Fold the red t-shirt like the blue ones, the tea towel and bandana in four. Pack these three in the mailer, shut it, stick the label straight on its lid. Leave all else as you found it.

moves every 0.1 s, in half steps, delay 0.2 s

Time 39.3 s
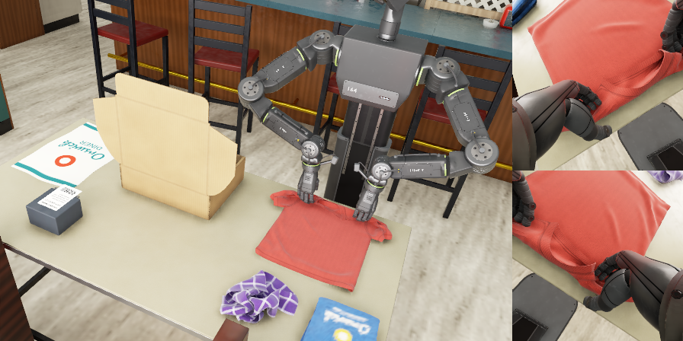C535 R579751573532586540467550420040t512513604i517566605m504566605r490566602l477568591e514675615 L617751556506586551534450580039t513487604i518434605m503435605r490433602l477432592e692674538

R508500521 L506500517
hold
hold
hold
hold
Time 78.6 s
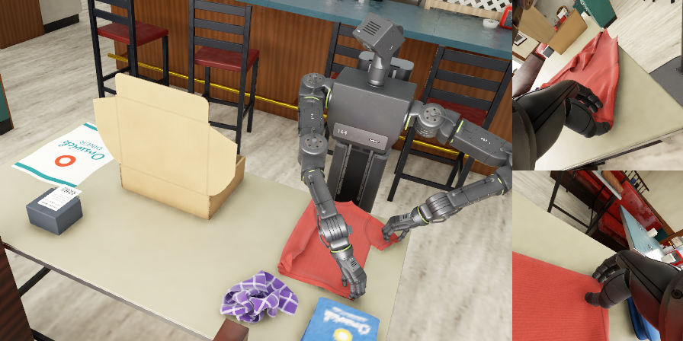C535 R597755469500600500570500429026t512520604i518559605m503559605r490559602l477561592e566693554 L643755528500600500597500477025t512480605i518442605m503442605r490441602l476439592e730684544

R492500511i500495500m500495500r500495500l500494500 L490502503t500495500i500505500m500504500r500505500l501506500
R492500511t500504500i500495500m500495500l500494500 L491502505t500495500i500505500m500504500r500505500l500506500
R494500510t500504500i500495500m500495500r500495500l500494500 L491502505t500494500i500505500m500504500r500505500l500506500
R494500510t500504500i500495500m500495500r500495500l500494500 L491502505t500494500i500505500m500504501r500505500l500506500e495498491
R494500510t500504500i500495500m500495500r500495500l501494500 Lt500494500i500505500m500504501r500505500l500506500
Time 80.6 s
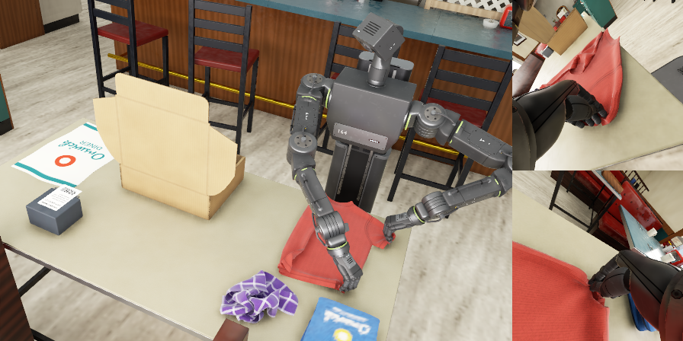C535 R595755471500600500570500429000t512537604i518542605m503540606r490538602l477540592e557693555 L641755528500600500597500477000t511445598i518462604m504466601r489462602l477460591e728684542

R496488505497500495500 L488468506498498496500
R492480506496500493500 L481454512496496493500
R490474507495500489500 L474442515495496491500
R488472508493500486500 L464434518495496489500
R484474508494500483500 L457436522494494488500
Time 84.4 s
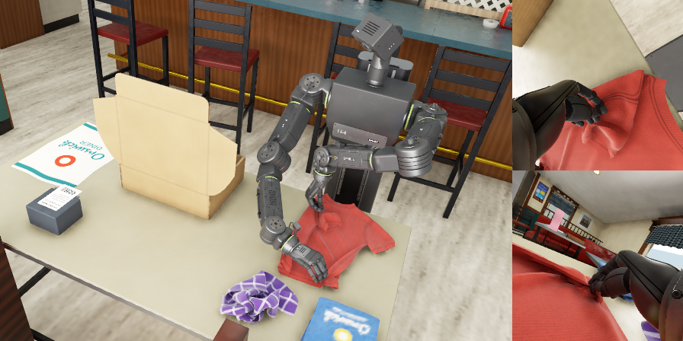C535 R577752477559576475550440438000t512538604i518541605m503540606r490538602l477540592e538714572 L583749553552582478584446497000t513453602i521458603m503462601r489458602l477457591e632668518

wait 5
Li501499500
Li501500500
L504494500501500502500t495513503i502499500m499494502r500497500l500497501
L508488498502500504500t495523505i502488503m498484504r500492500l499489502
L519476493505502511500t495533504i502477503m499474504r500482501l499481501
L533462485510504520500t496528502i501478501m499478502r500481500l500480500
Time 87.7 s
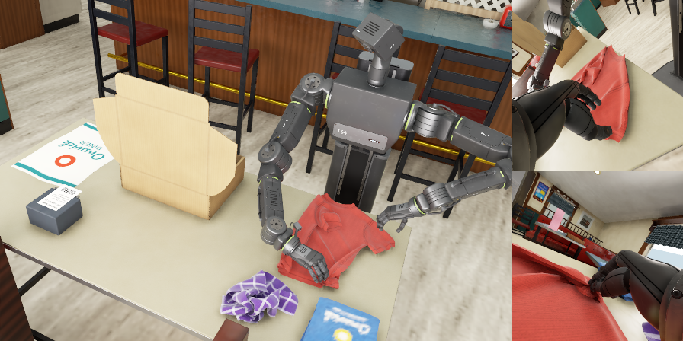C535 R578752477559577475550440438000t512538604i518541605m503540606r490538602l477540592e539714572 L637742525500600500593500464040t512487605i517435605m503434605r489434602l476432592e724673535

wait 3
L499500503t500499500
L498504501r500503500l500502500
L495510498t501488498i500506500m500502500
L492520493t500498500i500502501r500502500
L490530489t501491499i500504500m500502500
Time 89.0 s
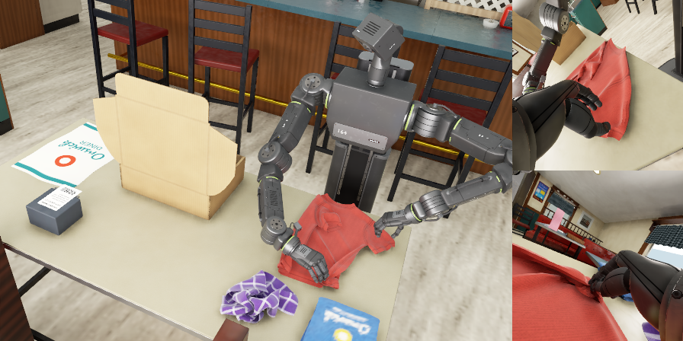C535 R578752477559577475550440438000t512538604i518541605m503540606r490538602l477540592e539714572 L635748522500600500593500464032t513482605i517438605m504437605r489436602l476434592e720673531

L497526499
L499514503
hold
hold
Lm500499500
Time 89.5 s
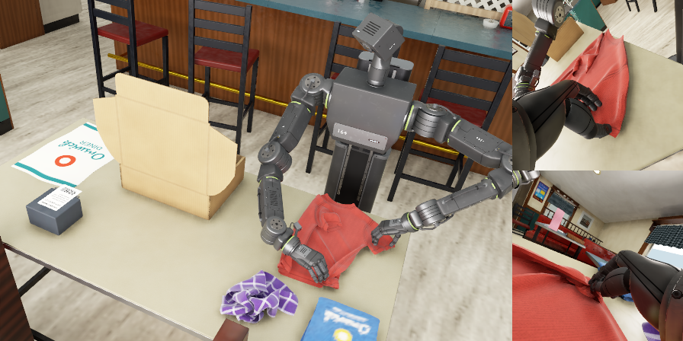C535 R578752477559577475551440438000t512538604i518541605m503540606r490538602l477540592e539714572 L634755521500600500593500464035t513485605i517437605m504437605r489436602l476434592e717675528

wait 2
L497504504t500494500i500505500m500505500r500505500l501505500
L494504505
L492504506m500505500r500505500
L492504506t500494500i500505500m500505500r500505500l500504500
L492504506t500494500i500505500m500505500r500505500l500504500
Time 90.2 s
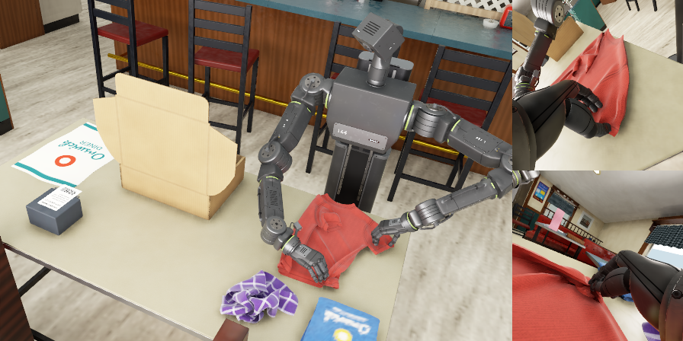C535 R578752477559577475550440438000t512538604i518541605m503540606r490538602l477540592e539714572 L633755521500600500593500464027t512482605i517442605m504442605r489441602l477439592e716675528

L492504506i500505500m500505500r500505500l500505500
L492504506t500494499i500505500m500505500r500505500l500505500
L492504506t500493499i500505500m500505500r500505500l500505500
L492504506i500505500m500505500r500505500l500505500
L492504506i500505500m500505500r500505500l500505500
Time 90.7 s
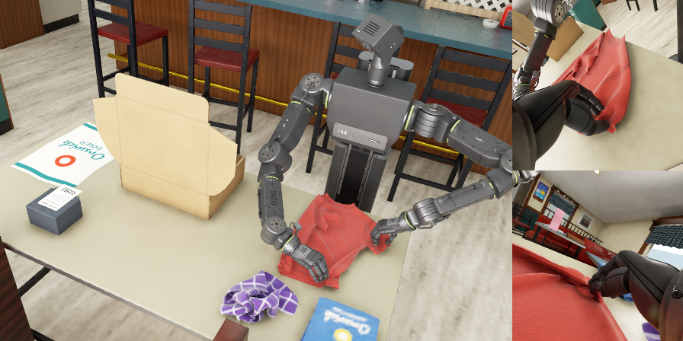C535 R578752477559577475550440438000t512538604i518541605m503540606r490538602l477540592e539714572 L632755522500600500593500464014t512476604i517449605m504449605r489448602l477445592e715675527

L494504505t501496500i500505500m500505500r500505500l500505500
L494504505i500505500m500505500r500505500l500506500
L496504505t501496500i500505500m500505500r500505500l500506500
L496504505t500496500i500505499m500505500r500505500l500506500
Lt500495500i500506499m500505500r500505500l500506500
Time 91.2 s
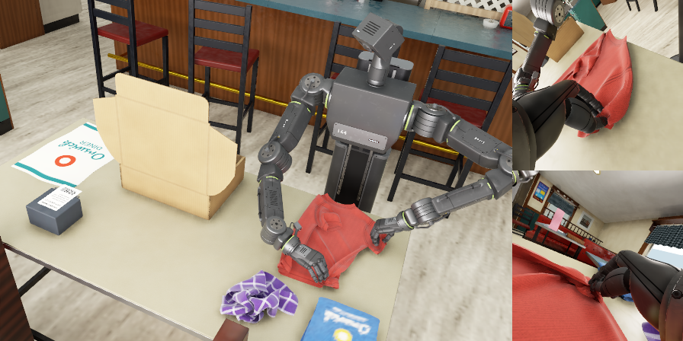C535 R578752477559577475550440438000t512538604i518541605m503540606r490538602l477540592e539714572 L630755522500600500593500464003t512471604i517455606m504455605r489455602l477453592e714675526

Lt500498500i500503499r500505500l500505500
Lt502481493i499509496m500505497
Lt505465482i498518491m501509494
Lt507456471i497524486m501512492
hold
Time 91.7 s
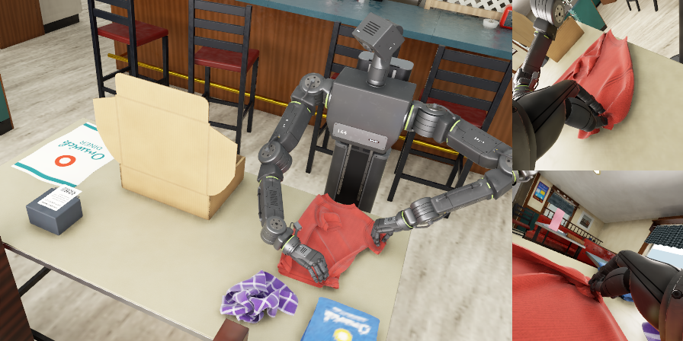C535 R578752477559577475550440438000t512538604i518541605m503540606r490538602l477540592e539714572 L630755522500600500593500464000t512470605i517458605m503459605r489462602l476460592e714675526

hold
hold
L498498505499500498500i496525485
L495490507m501513493
L488476511497498495500e496496497
L482462514496494493500
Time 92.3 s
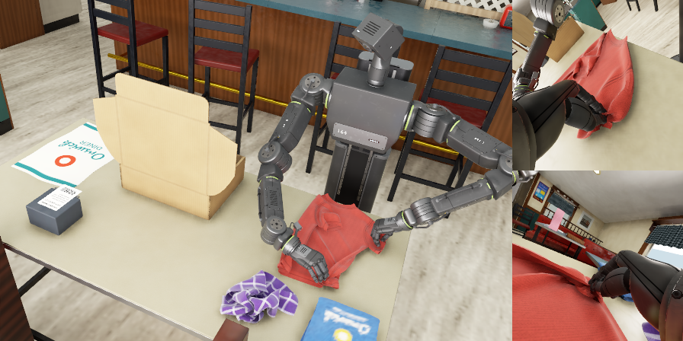C535 R578752477559577475550440438000t512538604i518541605m503540606r490538602l477540592e539714572 L630755522500600500593500464000t512468604i518458605m504459605r489462602l476460592e714675526

L479452515495492489500i496526485
L478450514495492489500m502513492
L481458512
L485468510499496494500t508459472
hold
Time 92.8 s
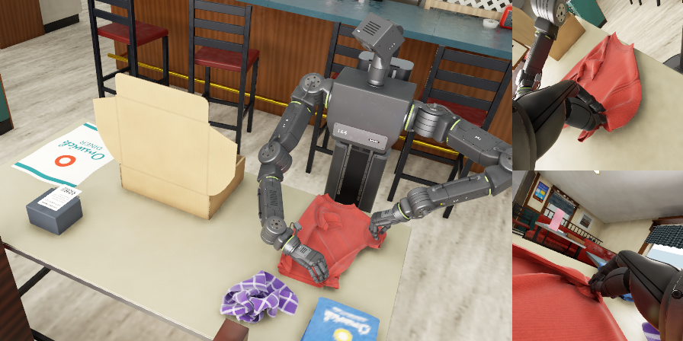C535 R578752477559577475550440438000t512538604i518541605m503540606r490538602l477540592e539714572 L627748525506600497594494468000t512467604i518458605m503459606r489462602l476460592e712672525

L496490505
L499496503499500498500
L499498503
hold
hold
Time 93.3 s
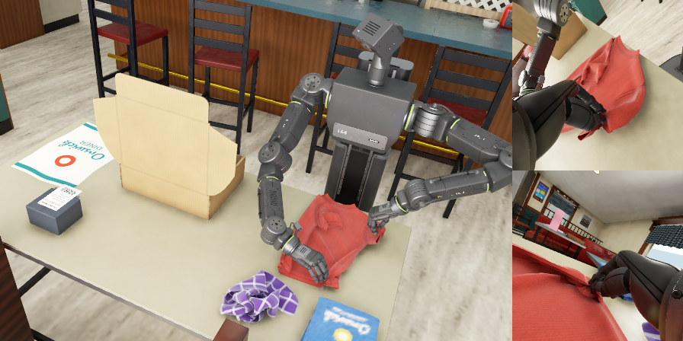C535 R578752477559577475550440438000t512538604i518541605m503540606r490538602l477540592e539714572 L625745525508600497595492469000t512467604i518458605m503459605r489462602l476460592e712671524

L496496505
L490490507499498498500
L480480513495496496500
L470470520494492492500
L457464526492490488500
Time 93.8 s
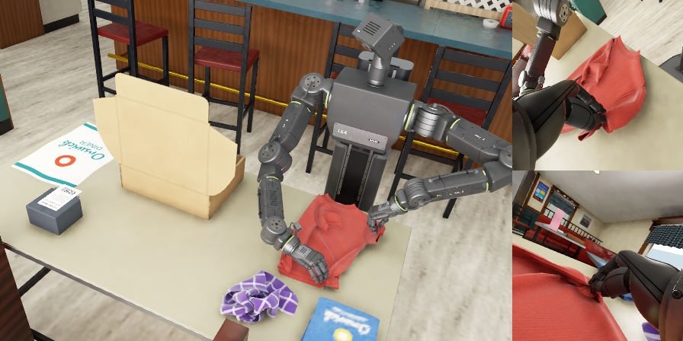C535 R578752477559577475550440438000t512538604i518541605m503540606r490538602l477540592e539714572 L624743526509600496595490470000t512467604i518458606m503459605r489462602l476460592e710670523

L449462533491488487500
L441466534490486485500e417466459
L437474539490486485500e405466459
L433486541489486483500e385470460
L432496543488488481500
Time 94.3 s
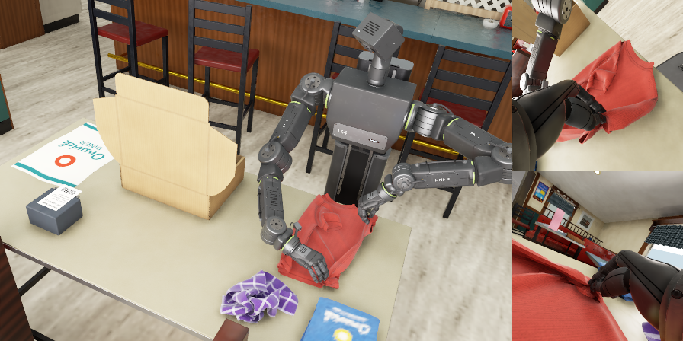C535 R578752477559577475550440438000t512538604i518541605m503540606r490538602l477540592e539714572 L616737531517598492596481477000t512467604i518458605m503459605r489462602l476460592e702666518

L434508543486490478500
L434514543486492478500
L436522542486492478500
L436526542486492478500
L439532540486492478500m502514492
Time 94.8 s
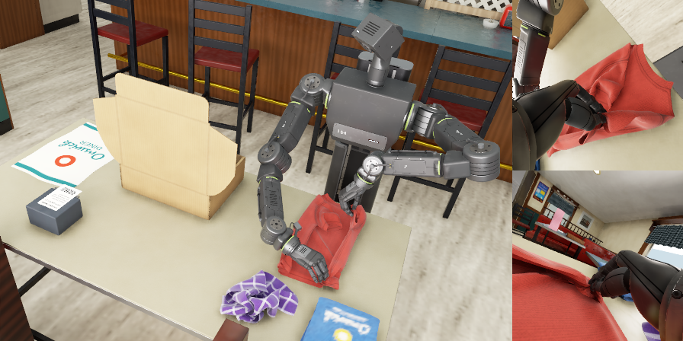C535 R578752477559577475550440438000t512538604i518541605m503540606r490538602l477540592e538714572 L602738539534593485593464487000t512467604i518458605m503459605r489462602l476460592e671662511

L443538538486494478500
L450540534487496480500
L459540530488496481500e397516523
L470532524491496487500e423512521
R502498504 L481522516493498490500e446510518
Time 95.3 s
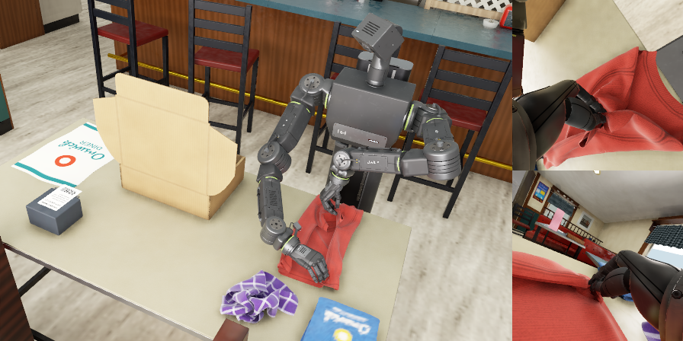C535 R577752477559577475550440438000t512538604i518541605m503540606r490538602l477540592e538714572 L591745546549585480586449495000t512467604i518458605m503459606r489462602l476460592e646665513

Re501502497 L491514509
hold
hold
L501500502
hold
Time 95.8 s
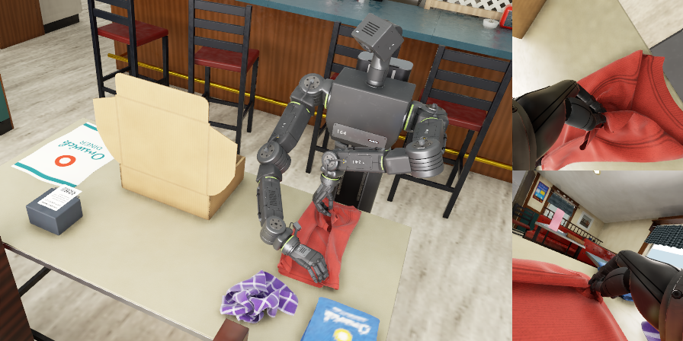C535 R577752477559577475550440438000t512538604i518541605m503540606r490538602l477540592e538714572 L589748547553582477584446497000t512467604i518458605m503459606r489462602l476460592e639666515

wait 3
L503498501
hold
L503500501
L503500501
hold
hold
R497496504
R492494506 L498500505
R484492508 L496500506
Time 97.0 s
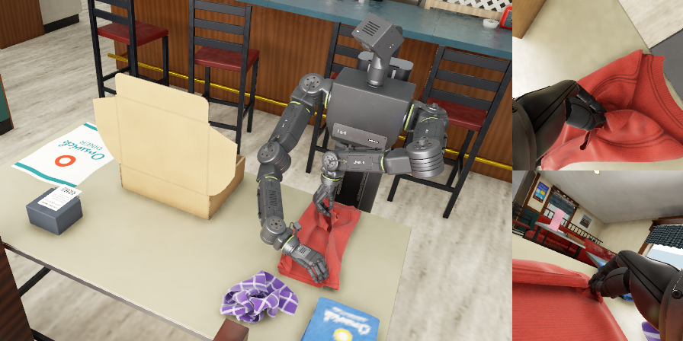C535 R577752477559577475550440438000t512538604i518541605m503540606r490538602l477540592e538714572 L589749547552582477584446497000t512467604i518458605m503459606r489462602l476460592e639666515

R479490511 L493502508
R476492510 L491502509
R472496512 L489504510
R472502512 L488504511
R474506511 L488506511
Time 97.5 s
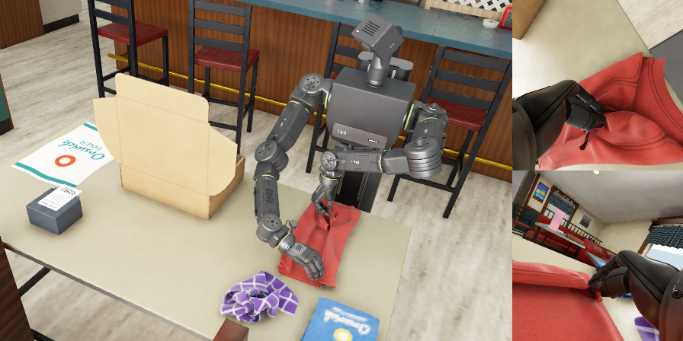C535 R574751478559577475550440438000t512538604i518541605m503540606r490538602l477540592e536714573 L588749548552582477584446497000t512467604i518458605m503459606r489462602l476460592e638666516

R479508508 L489506510
R484508508 L493506508
hold
hold
L501500502
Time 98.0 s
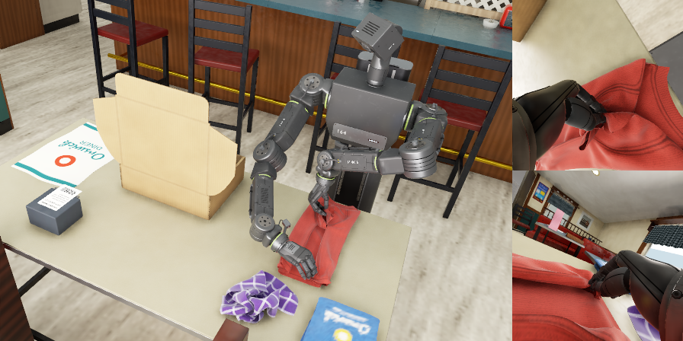C535 R569752479559576475550440438000t512538604i518541605m503540606r490538602l477540592e535714574 L586750550553582478584446497000t512467604i518458605m503459606r489462602l476460592e635668517

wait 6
Rt507539473m502486492 Lt507460474m502513492
Rt505528483i497484492m501493495r499504501l499504500 Lt505470483i497517491m501507495r500495500l499496500
Rt502504496i499502499m500506498r499513501l498511501 Lt502492496i499500498m500494499r500491500l498486501
Rt501485501i500510500m500514500r500515501l499516500 Lt501509501i499487501m501486500r500483500l500484501
Rt501482501i499516501m500513500r500514499l500514500 Lt501513500i499486499m500487499r500488500l500486500
Rt501480502i498514499m501514500r501509499l501509499 Lt501516501i499486499m500487500r500492500l501493499
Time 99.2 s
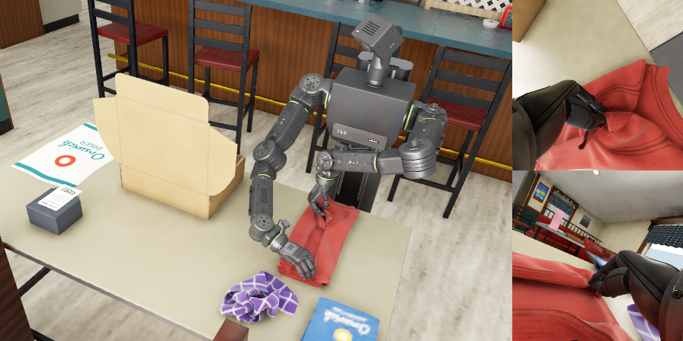C535 R569752480559577475550440438000t512538603i519544606m503544605r489545603l476546593e534714574 L585750550552582477584446497000t512466603i519455606m503455605r489456602l475453593e635668517

Rt500491500i499508499m501506499l501505499 Lt500508500i500494499m500494500r500495500l501496499
Rt500498500i500501499m500502500 Lt500502500i500499500m500498500
Rt500501500 Lm500501500
Rt500501500 Lt500497500i500499500m500500501r500501500l500501500
Lt501490498i500502499m500501499r500503500l500503500
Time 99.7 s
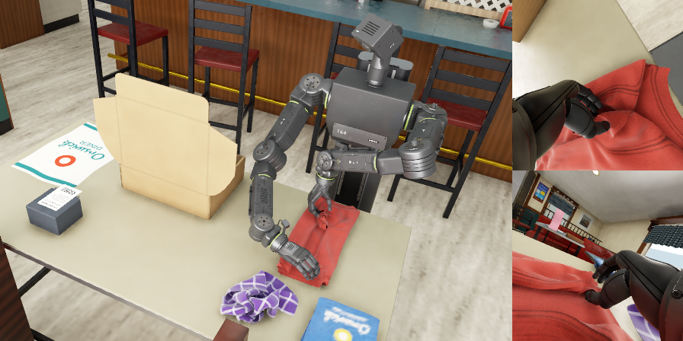C535 R569752480559576475550440438025t513521604i517558605m504558605r490557602l477558592e534714574 L585750550552582477584446497024t513479604i518442605m503442605r489444602l476442592e635668517

Lt501484496i500505499m500503499
Lt501483495i500507498m500504498
Lr500501500
Lt500498500i500502500m500502500r500502500l500502500
Lt500504502i500499501
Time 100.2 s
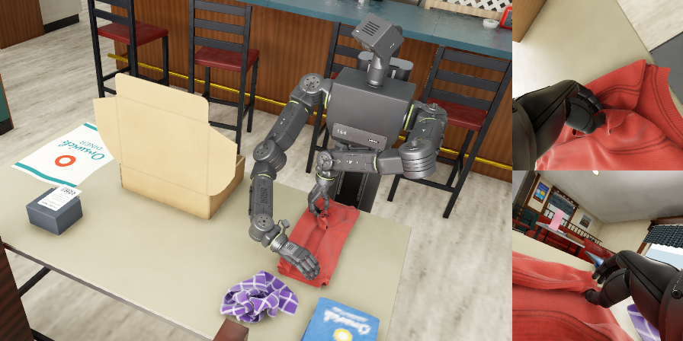C535 R569752480559576475550440438023t513522604i518557605m503557605r490557602l477559591e534714574 L585750550552582477584446497004t514463600i518448603m503445604r489446602l476444592e635668517

R501498502 Lt499508503i500498501m500499501r500502500l500502500
R497498504 L497498504t499507503i500498501m500500501r500502500l500502500
R492496506 L492498506i500498501r500502500
R483494511 L480496510t500504502
R475490517501502502500 L473494514t500502501r500502500l501502500
R468482521504504503500 L469488514499498503500
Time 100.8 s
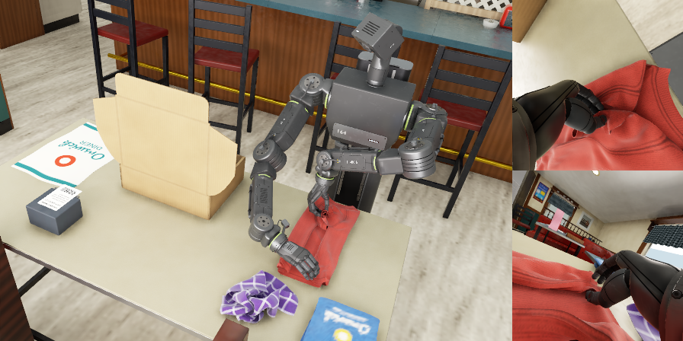C535 R568752480559576475550440438023t513522604i518557605m503557605r490557602l477559591e534714575 L585750550552582477584446497010t513469603i518446605m503446605r489449602l476447592e634668517

R465476524507508505500 L470482515501498506500
R467468528513512509500 L475474513502496513500t500507500i500498500m500497500r500493500l500493500
R472464528518516513500 L480468510504494516500r500492500l500493500
R477458530521518514500e429454536 L488462506503494519500
R483458529521518514500e435444531 L491460505503494519500l500497500
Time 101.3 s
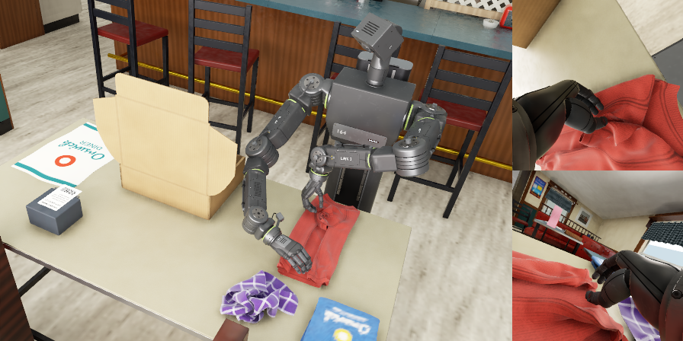C535 R562749483556579475550444434023t513522604i518557605m503557605r490557602l477559591e526713580 L579748553551583478585448498013t513472604i518446605m503446605r489450602l477448592e631668519

R487458527517518512500 L495460503504494516500
R492464524514514511500 L498464501503494514500
R496470518511510508500 L500472500503496510500
R499480512507506505500 L502480499
R501488506 L502488499502500504500
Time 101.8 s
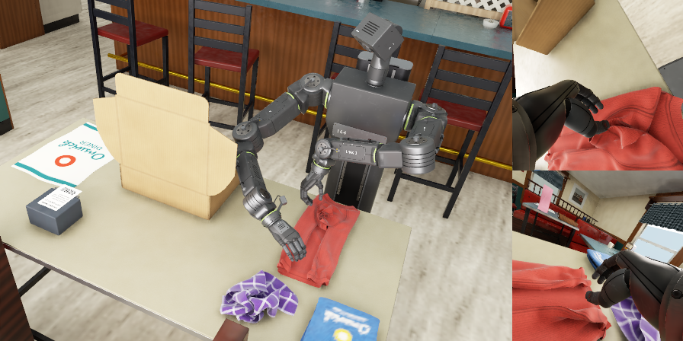C535 R557742489546587480545458421023t513522604i518557605m503557605r490557602l477559591e514704587 L576741554541589482591458501021t513478604i518444605m503444605r489443602l477441592e635665517

hold
hold
hold
hold
R501494502 L502496504
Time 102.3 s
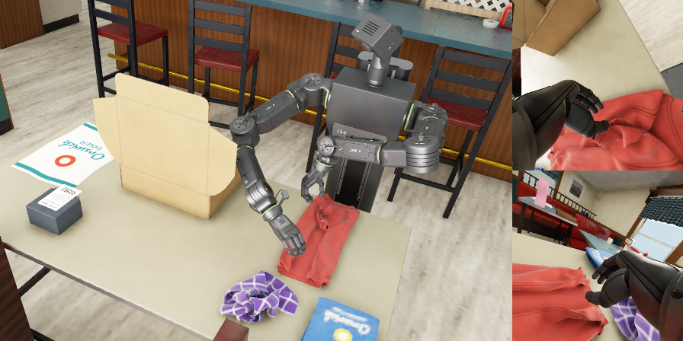C535 R557740490543588481544461419023t513522604i518557605m503557605r490557602l477559591e511700588 L576738553539591483592461501021t513478604i518444605m503444605r489443602l477441592e637664517

R503482501e501484497 L501484502e498482501
R503466501e501468497 L501468502e498466501
R504450503e501452497 L503452501e500452500
R504436503e501442497 L503438501e502442499
R504430503e501438497 L503430501e504438498
R503432501e501438497 L503432501e502438499
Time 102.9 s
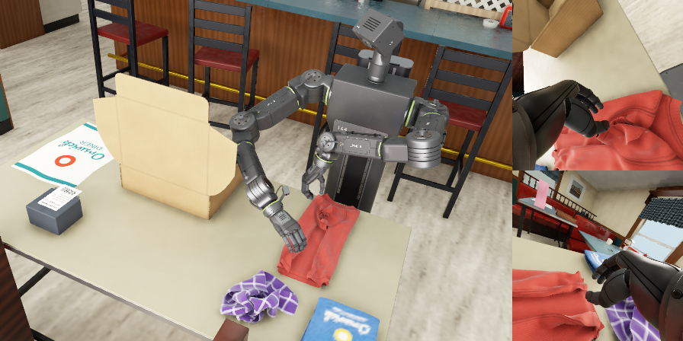C535 R557733490543588481544461419023t513522604i518557605m503557605r490557602l477559591e511694588 L576732554539591483592461501021t513478604i518444605m503444605r489443602l477441592e636657517

R503438501e503442496 L503438501e502442499
R503442501e503446496 L503444501e500444500
R503444501e503448496 L503444501e500446500
R504448503e504450498 L503448501e500450500
R504442503e503446496 L504444503e500446500
